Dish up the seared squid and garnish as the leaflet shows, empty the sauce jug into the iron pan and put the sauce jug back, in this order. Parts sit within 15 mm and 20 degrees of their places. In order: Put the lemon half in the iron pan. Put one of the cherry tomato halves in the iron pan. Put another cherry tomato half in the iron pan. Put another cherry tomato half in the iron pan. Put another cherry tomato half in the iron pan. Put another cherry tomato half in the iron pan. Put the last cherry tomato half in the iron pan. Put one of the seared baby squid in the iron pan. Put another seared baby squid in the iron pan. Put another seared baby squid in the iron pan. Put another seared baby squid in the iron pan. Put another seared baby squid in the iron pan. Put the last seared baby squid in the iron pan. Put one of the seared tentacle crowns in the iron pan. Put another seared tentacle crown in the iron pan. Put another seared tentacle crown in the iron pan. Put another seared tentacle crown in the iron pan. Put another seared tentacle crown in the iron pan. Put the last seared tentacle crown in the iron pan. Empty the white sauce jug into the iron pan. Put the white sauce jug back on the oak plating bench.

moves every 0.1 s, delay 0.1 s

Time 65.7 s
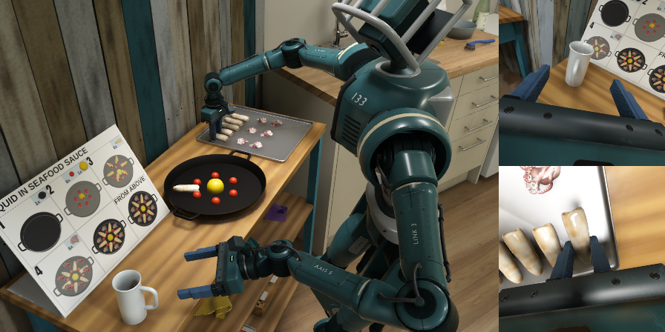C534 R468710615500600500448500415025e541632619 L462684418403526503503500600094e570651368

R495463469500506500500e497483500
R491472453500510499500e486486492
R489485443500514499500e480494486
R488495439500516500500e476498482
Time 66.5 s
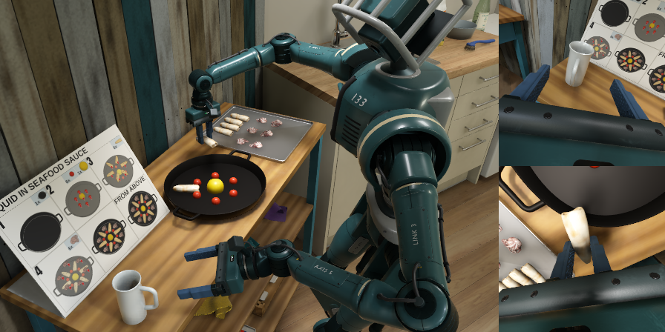C534 R461697572500600500421500439025e525628606 L462684418403526503503500600094e570651368

R491528454499510500500e477512470
R495533473499506501500
R498532490500502501500
R500524499
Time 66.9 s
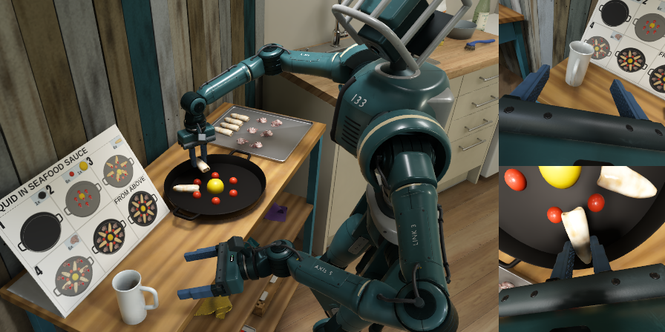C534 R458708556500600500414500449025e518634597 L462684418403526503503500600094e570651368

R500515501500500500511
R500506501
hold
hold
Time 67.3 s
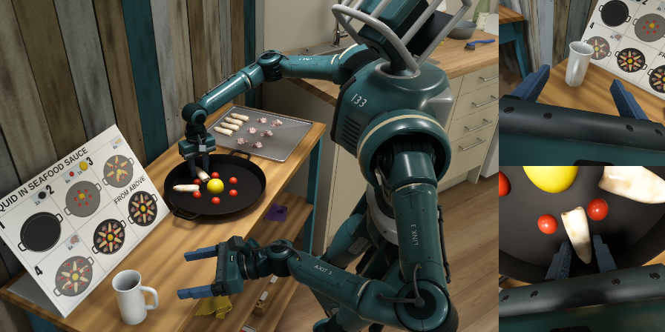C534 R458714556500600500414500449036e518636596 L462684418403526503503500600094e570651368

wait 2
R500488500
R500475502
R502465511500499500500
R505464522500497500500
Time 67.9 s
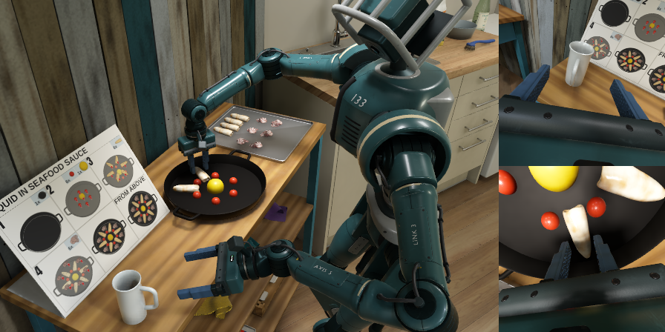C534 R458707557500600500414500449036e520632599 L462684418403526503503500600094e570651368

R508472536500493500500e517483524
R510483547500490500500e522488527
R511492553500488499500e524495526
R511498554500487499500e524499523
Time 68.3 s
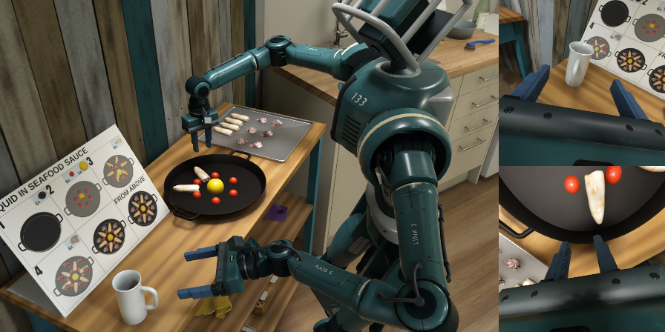C534 R462696574499600500421500439036e529627610 L462684418403526503503500600094e570651368

R511499555500487500500e523498521
R511500555500487500500e524499519
R511500554500487500500e522500516
R511501554500487500500e521500514
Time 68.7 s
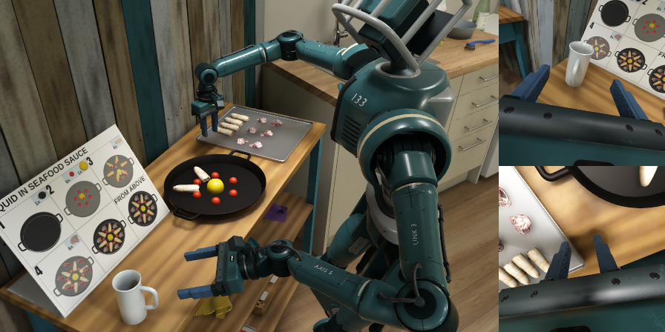C534 R466696598500600500434500425036e539627619 L462684418403526503503500600094e570651368

R511503552500488500500e515501510
R510506548500489500500e513502508
R507511538500493500500
R505513527501497500500
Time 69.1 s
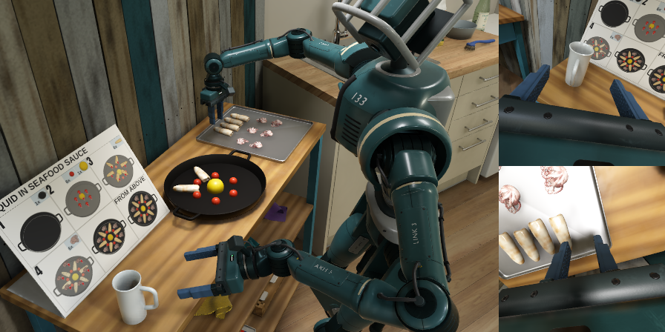C534 R471698620500600500448500415036e545628622 L462684418403526503503500600094e570651368

R502508513
hold
R500500500
hold
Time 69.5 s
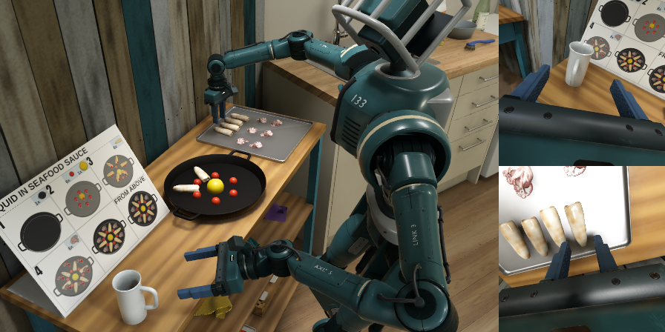C534 R471701625500600500449500414036e545629622 L462684418403526503503500600094e570651368

R500502500
R501511501500499500500
R501521501500498500500
R501526500
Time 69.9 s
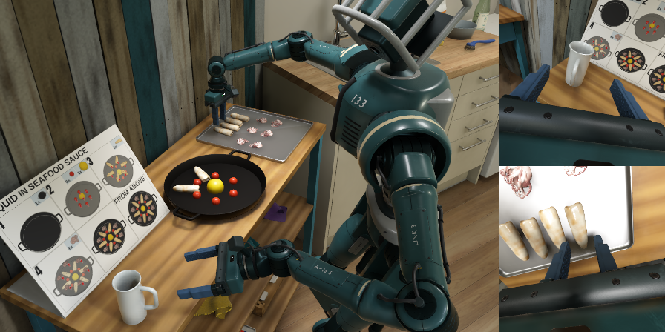C534 R472706625500600500450500413036e545630622 L462684418403526503503500600094e570651368

R500524500
R500517500
R500512500
R500506500
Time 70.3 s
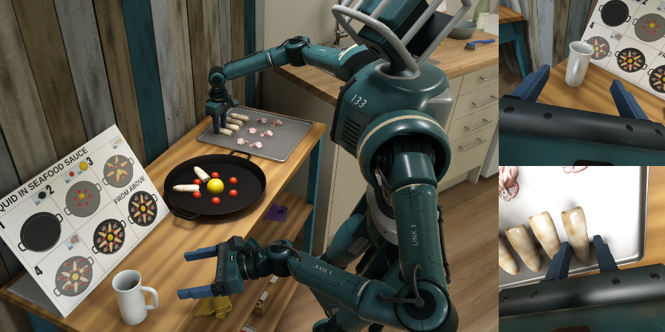C534 R472714625500600500451500413036e543634621 L462684418403526503503500600094e570651368

hold
hold
R500500500500500500485
hold
hold
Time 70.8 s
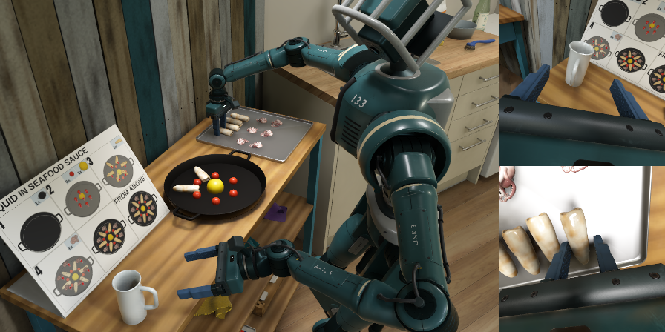C534 R472714625500600500451500413029e543634621 L462684418403526503503500600094e570651368

hold
hold
R500500500500500500495
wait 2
R500486500500500500492
R500471497
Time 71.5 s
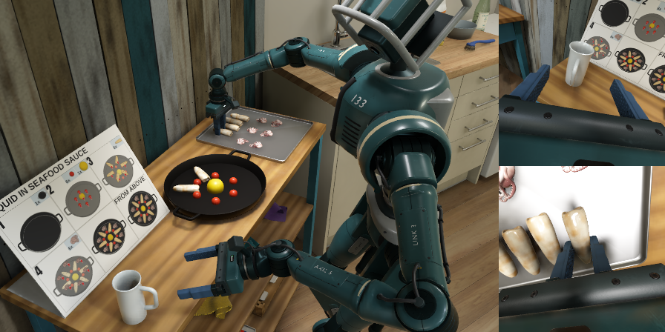C534 R472714625500600500451500413025e543633621 L462684418403526503503500600094e570651368

R498462484500498500500e504482504
R497463469500494500500
R495472454500485499500
R494485444500477499500
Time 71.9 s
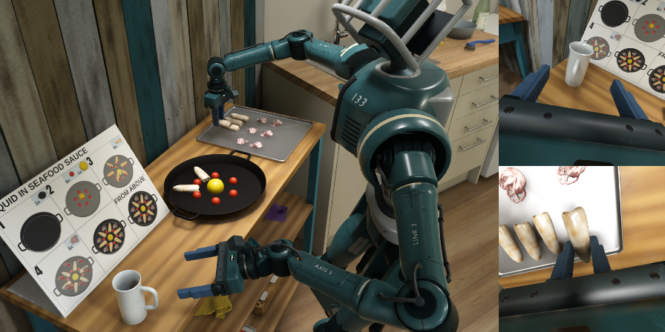C534 R471698616499600501456500410025e544627622 L462684418403526503503500600094e570651368

R493494438499473500500
R493499438499473500500e480499487
R493500437499472500500e476499483
R493500438500472500500e474499480
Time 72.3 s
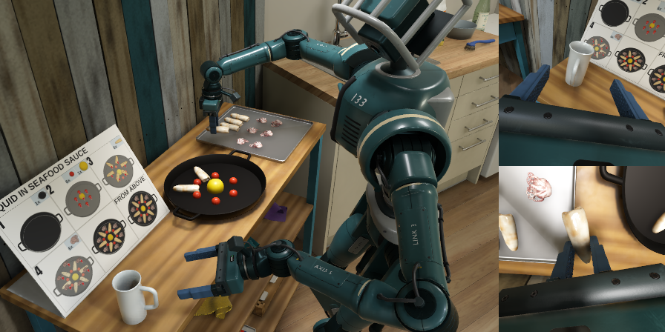C534 R468696589500600500495500400025e536627616 L462684418403526503503500600094e570651368

R494500438500472500500e473499477
R493500439500472500500
R493500438499471500500
R493500437499471500500
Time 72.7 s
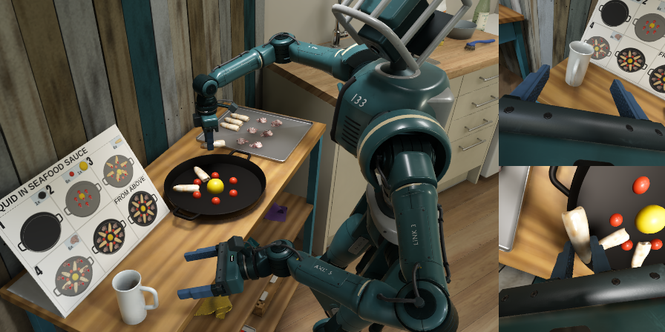C534 R466696562500600500537500407025e524627605 L462684418403526503503500600094e570651368

R493500438500472500500
R493500438500473500500e475500460
R493503438500472500500e476501455
R493507441500474500500e481505455
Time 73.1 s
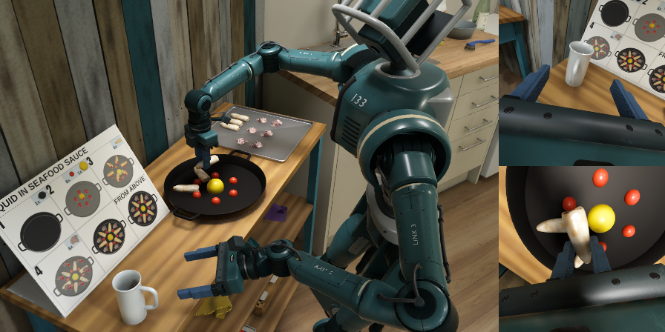C534 R463696535500600500572500431025e512628587 L462684418403526503503500600094e570651368

R495518447499481500500e484512455
R496529457499489501500e490516462
R497533475500495501500
R498531492
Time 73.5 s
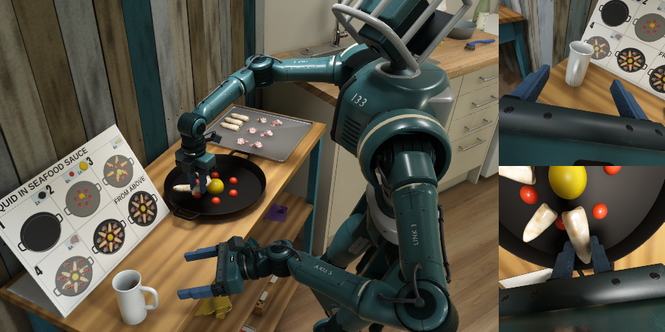C534 R461705514500600500587500451025e508635570 L462684418403526503503500600094e570651368

R499523500
R500514501500501500511
R500506501
hold
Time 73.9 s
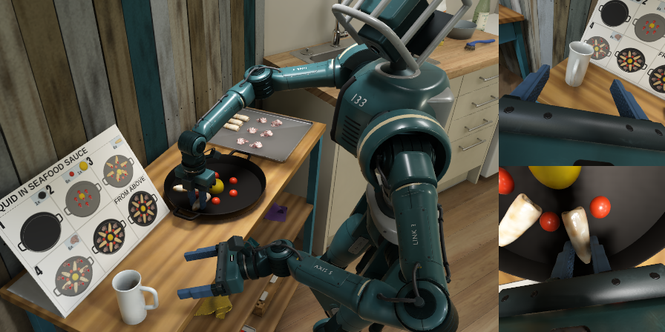C534 R461714513500600500587500451032e508638568 L462684418403526503503500600094e570651368

hold
hold
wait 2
R500487500
R501473502
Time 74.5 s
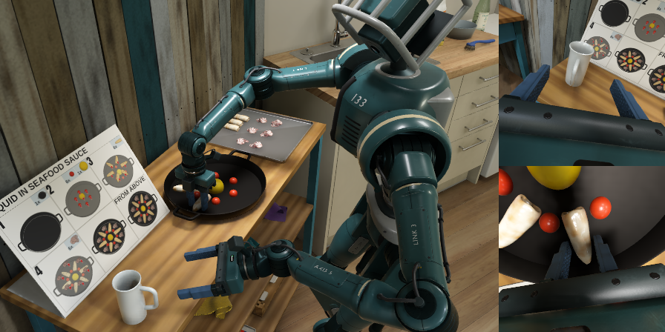C534 R461714513501600500587500451036e508638569 L462684418403526503503500600094e570651368

R503463513499501500500
R505463528500503500500
R508472543500509500500e511480541
R511484552500515500500
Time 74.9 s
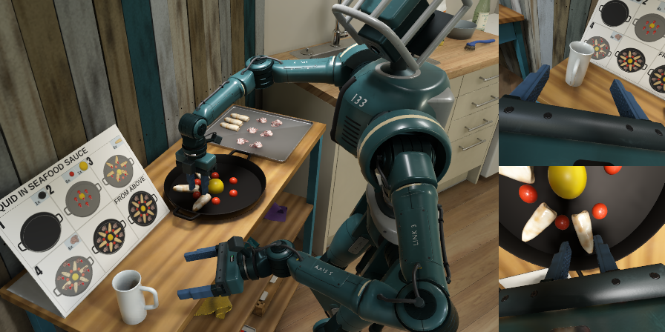C534 R462699522500600500585500448036e510629582 L462684418403526503503500600094e570651368

R512493558500519500500
R512498560500521499500
R511500558500521499500e527497540
R511501558500521500500e528495537
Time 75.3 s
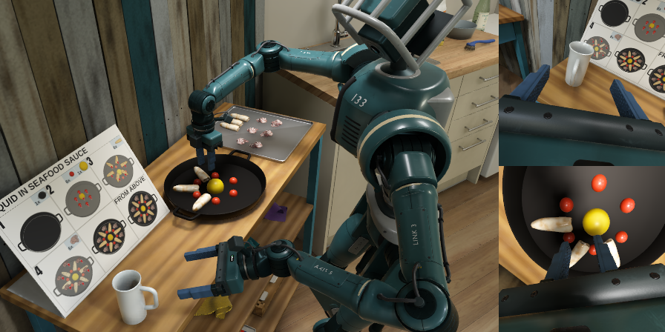C534 R466696544500600500570500429036e518628597 L462684418403526503503500600094e570651368

R512501558500521500500
R512500559500522499500
R511499559500522499500
R512501558501521500500
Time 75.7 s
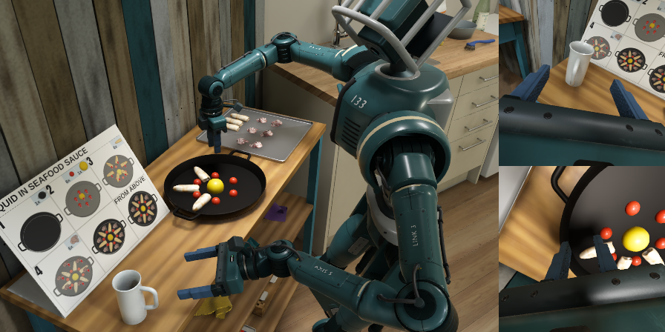C534 R472696572500600499540499408036e535627616 L462684418403526503503500600094e570651368

R512501559501521500500e530496521
R512500558500521500500
R511500558500522500500
R512500559500522499500
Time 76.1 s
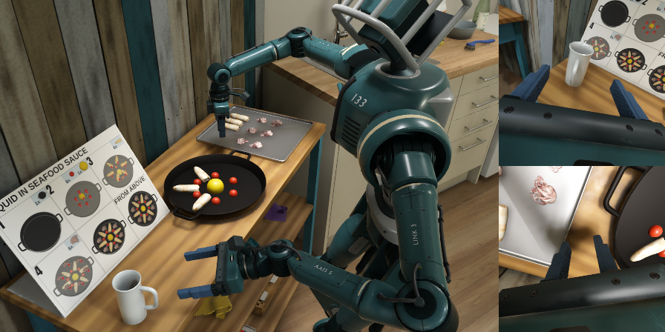C534 R477696598500600500508500400036e548626624 L462684418403526503503500600094e570651368

R511500558500521499500
R512500559501522500500
R511500558501522500500
R511500558501520500500e510498504
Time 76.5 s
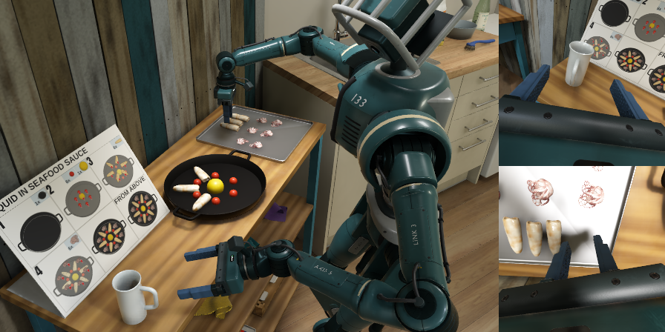C534 R482696624500600500475500403036e556627628 L462684418403526503503500600094e570651368

R511503557500517500500e505497502
R510505553500514500500
R508510543501508500500
R506514529501503500500
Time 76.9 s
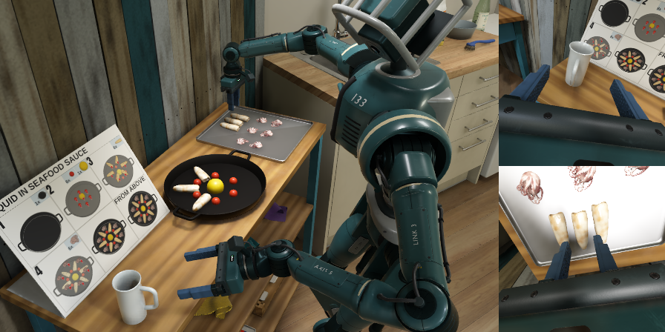C534 R486698647500600499453499412036e557627628 L462684418403526503503500600094e570651368

R503510515
hold
hold
hold
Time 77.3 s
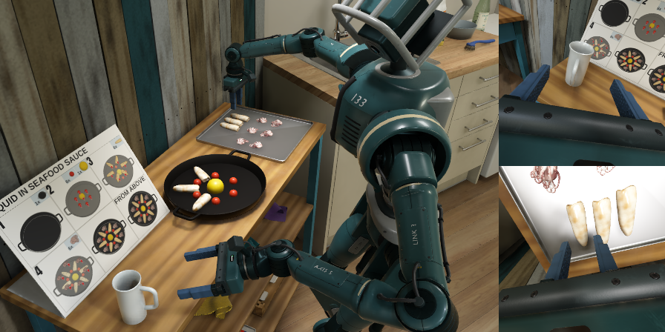C534 R487701653500600500452500412036e556628627 L462684418403526503503500600094e570651368

R501511501
R502522502
R502526502500501500500
R501523501
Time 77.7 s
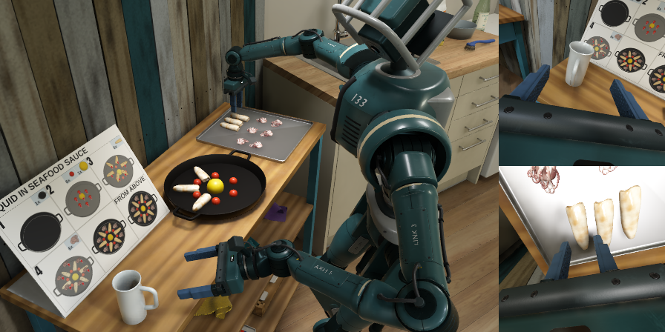C534 R487707653500600500452500412036e554631627 L462684418403526503503500600094e570651368

R500518500
R500513500
R500507500
hold
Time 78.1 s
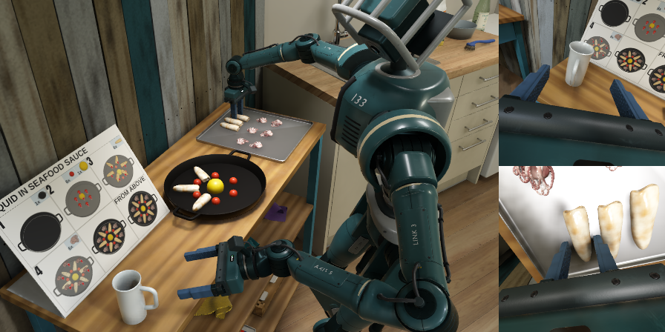C534 R488714653500600500451500413036e553633626 L462684418403526503503500600094e570651368

hold
R500500500500500500486
hold
hold
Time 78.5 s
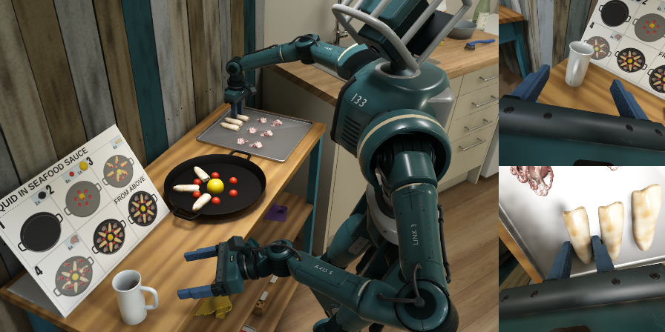C534 R488714653500600500451500413026e553633626 L462684418403526503503500600094e570651368

hold
hold
R500500500500500500495
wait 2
R500486500500500500492
R500471497500499500500
R500462484500497500500
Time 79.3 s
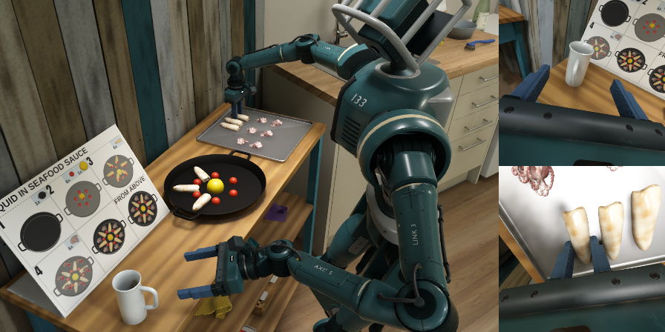C534 R488710653500600500451500413025e555631627 L462684418403526503503500600094e570651368

R499463469500493500500
R499472454500483500500
R499485443499473500500e509492504
R499494439499466499500e502493501
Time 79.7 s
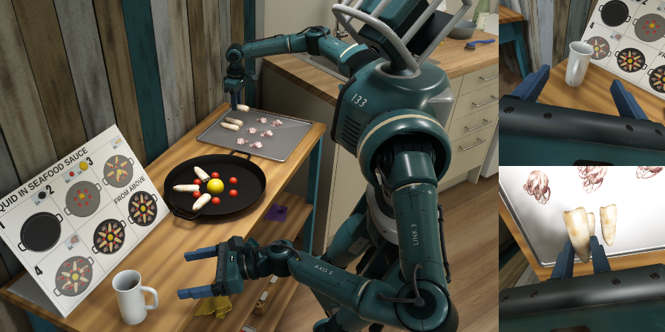C534 R487697638500600501468500405025e562626629 L462684418403526503503500600094e570651368

R498498437499463499500
R498501437500462500500
R499501437500462500500
R499500437499462500500
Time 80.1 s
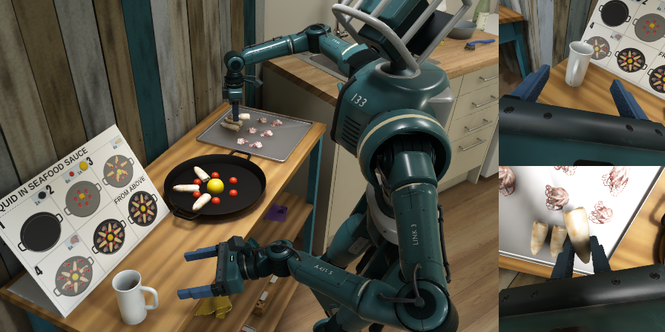C534 R487696611500600501522501403025e558626628 L462684418403526503503500600094e570651368

R499500438499462499500
R499501439499462499500e473499489
R498500437499462500500e470499486
R498499438500462500500e466499482
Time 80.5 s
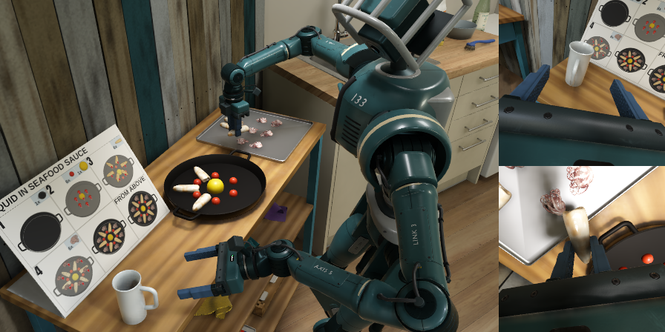C534 R487696584500600500572500431025e547626624 L462684418403526503503500600094e570651368

R499500438500462500500
R498500438499462500500
R498500438499463500500
R498500438499463500500e463500466
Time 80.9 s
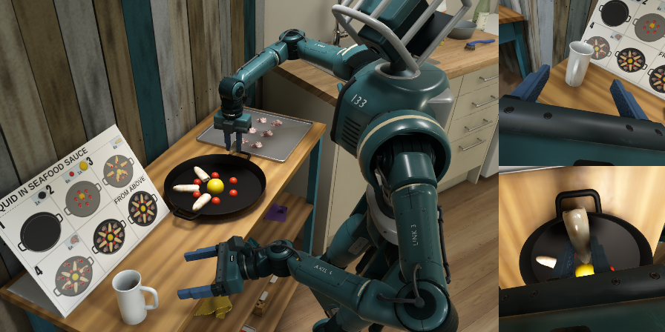C534 R486696557500600500598500481025e531627613 L462684418403526503503500600094e570651368

R499501438499463500500e464499462
R498503438500464500500
R499507440500467500500
R499518447499477500500
